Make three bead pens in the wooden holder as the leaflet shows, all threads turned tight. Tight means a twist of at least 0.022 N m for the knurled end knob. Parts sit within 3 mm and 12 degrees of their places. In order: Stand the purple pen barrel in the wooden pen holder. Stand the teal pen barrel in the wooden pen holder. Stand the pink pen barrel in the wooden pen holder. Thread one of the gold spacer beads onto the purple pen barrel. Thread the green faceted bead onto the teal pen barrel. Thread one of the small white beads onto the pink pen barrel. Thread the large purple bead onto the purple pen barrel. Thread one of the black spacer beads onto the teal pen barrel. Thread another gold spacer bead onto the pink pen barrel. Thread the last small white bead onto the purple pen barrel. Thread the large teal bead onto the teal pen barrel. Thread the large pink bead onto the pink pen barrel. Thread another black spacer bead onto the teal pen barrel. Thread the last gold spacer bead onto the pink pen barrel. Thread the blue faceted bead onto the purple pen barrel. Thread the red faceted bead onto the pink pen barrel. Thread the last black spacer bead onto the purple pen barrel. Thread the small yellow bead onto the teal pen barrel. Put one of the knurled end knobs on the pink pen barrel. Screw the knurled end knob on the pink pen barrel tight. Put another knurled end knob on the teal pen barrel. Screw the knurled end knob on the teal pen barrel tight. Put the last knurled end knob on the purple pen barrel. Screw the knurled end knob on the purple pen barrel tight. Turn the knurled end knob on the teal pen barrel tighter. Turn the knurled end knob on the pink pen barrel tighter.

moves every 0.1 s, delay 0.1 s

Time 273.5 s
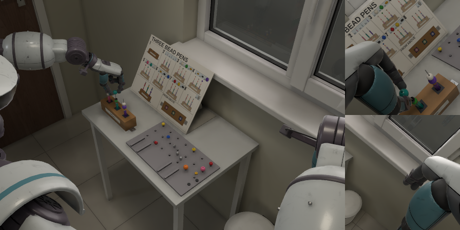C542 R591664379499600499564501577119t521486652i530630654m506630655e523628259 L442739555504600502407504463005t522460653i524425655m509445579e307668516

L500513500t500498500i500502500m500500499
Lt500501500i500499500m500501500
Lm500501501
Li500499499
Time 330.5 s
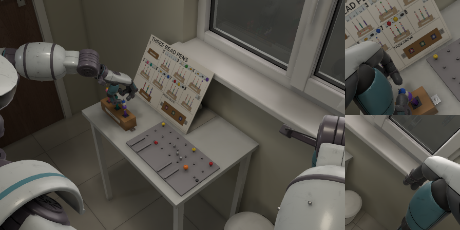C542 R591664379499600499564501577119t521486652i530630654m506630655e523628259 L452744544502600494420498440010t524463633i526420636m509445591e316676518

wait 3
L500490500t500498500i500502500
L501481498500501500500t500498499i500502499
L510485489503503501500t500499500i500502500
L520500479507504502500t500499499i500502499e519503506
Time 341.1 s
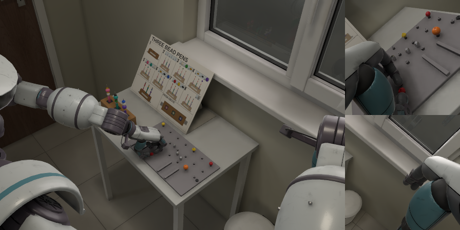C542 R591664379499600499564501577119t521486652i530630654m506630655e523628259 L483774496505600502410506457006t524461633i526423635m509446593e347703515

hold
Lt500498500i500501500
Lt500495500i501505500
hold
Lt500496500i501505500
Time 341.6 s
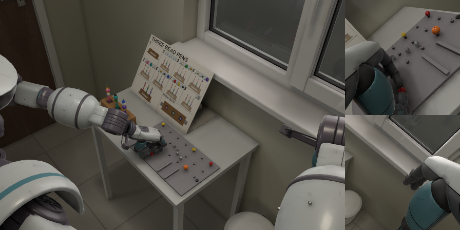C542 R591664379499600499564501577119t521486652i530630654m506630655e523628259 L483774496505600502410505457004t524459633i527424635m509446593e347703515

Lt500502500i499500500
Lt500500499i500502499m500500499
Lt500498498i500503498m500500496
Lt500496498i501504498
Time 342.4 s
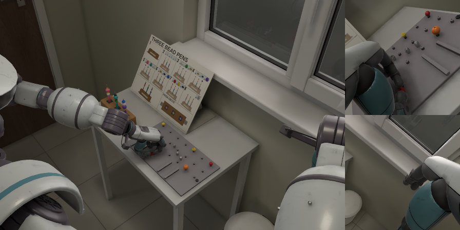C542 R591664379499600499564501577119t521486652i530630654m506630655e523628259 L483774496505600502410505457001t524458633i527427635m509446587e347703515

hold
hold
L500499500
L500498500
L500497500
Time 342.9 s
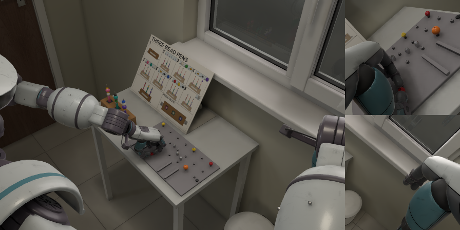C542 R591664379499600499564501577119t521486652i530630654m506630655e523628259 L483774496505600502410505457001t524458633i527427635m509446585e347703515

L500495500
L500494500
hold
hold
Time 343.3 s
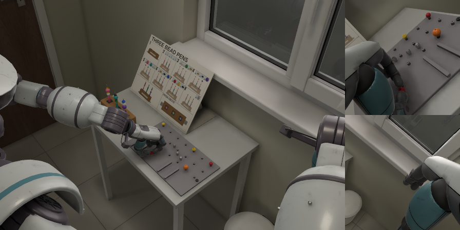C542 R591664379499600499564501577119t521486652i530630654m506630655e523628259 L483772496505600502410505457001t524458633i527427635m509446585e347703516

L500500500
hold
L500499500
L500494500
L499487501
L496478506
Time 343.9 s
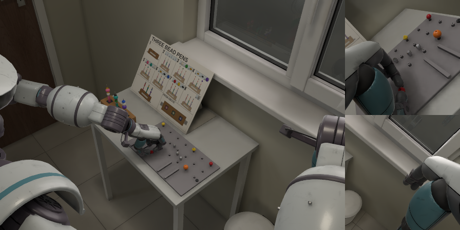C542 R591664379499600499564501577119t521486652i530630654m506630655e523628259 L483771496505600502410505457001t524458633i527427635m509446585e347702516

L491471513500501500500
L483468524500502500500e478473508
L477469532499503500500e470467508
L473469537499503500500
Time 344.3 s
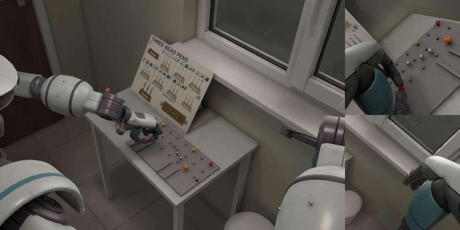C542 R591664379499600499564501577119t521486652i530630654m506630655e523628259 L480761501505600503409506458001t524458633i527427635m509446585e342696518

L473470538499503500500
L473470538
L473470538499502500500
L473470538500503500500
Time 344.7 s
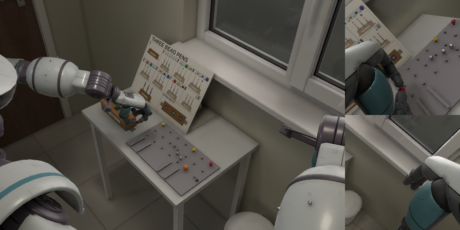C542 R591664379499600499564501577119t521486652i530630654m506630655e523628259 L468747518505600502408506462001t524458633i527427635m509446585e328684520

L473472539500503500500e472474497
L472476540499503501500e473477496
L470480542499503501500e475480495
L470485542499503500500t500497499i500503499m500499499e477484494
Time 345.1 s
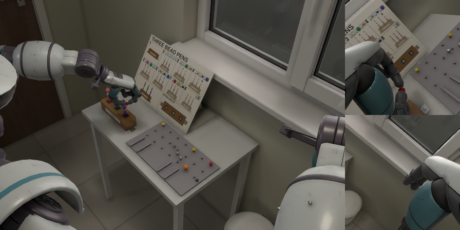C542 R591664379499600499564501577119t521486652i530630654m506630655e523628259 L456736534505600501406505466001t524458633i527427635m509446585e316674518

L469489544500502500500m500499498
L468495545500502500500t501496499m500499497
L468499545500503500500i501504499m500500497
L468501544499503500500
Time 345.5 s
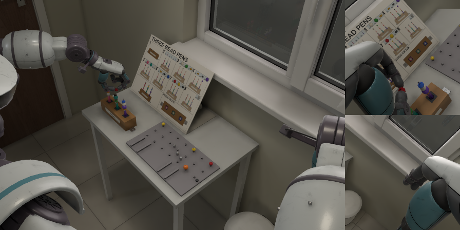C542 R591664379499600499564501577119t521486652i530630654m506630655e523628259 L443732552505600501405505470001t524457633i527427635m509445582e307669516

L470501543499502500500i501504498m500500498
L475501535500501500500e495497498
L482501525500501500500e497496499
L491499513
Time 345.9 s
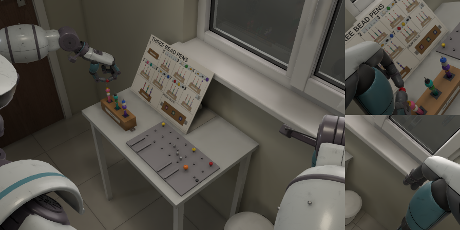C542 R591664379499600499564501577119t521486652i530630654m506630655e523628259 L433733566505600499404505472001t525457633i527428635m509445580e303668514

L497500505
L500500500501500501500
Lt500497499i500502499m500500501
Lt500498499m500500503
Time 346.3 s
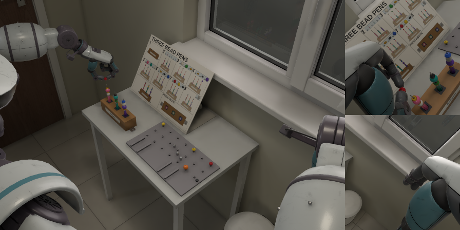C542 R591664379499600499564501577119t521486652i530630654m506630655e523628259 L431733570505600500404505473001t525458634i527428635m509445580e303667514

Lm500501504
L500502500499500500500
L501505499497500500500
L501506499496500500500
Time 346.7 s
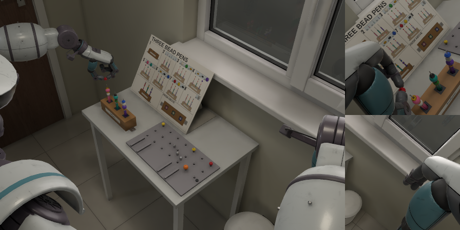C542 R591664379499600499564501577119t521486652i530630654m506630655e523628259 L431733570505600499404504473000t525458634i527428635m509446584e303667514

L501506499497500500500
L501506499497500501500
L501506498497501501500
L501505499
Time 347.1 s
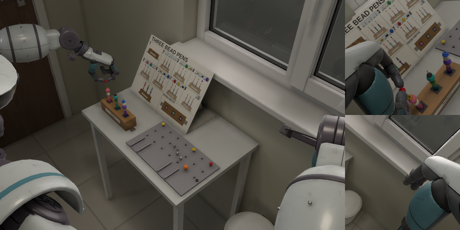C542 R591664379499600499564501577119t521486652i530630654m506630655e523628259 L431735569504600495404503473000t525458634i527428635m509446584e304668514

L501504500499500500500m500500501
L500503500
L500503500
hold
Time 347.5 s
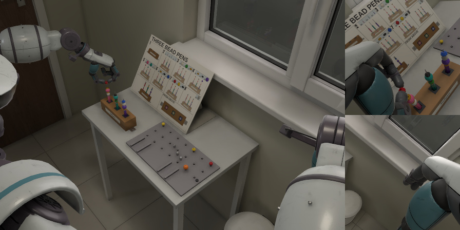C542 R591664379499600499564501577119t521486652i530630654m506630655e523628259 L431737568504600493404502473000t525458634i527428635m509446585e305669515

L500502500
L500502500
L500502500
L500502500
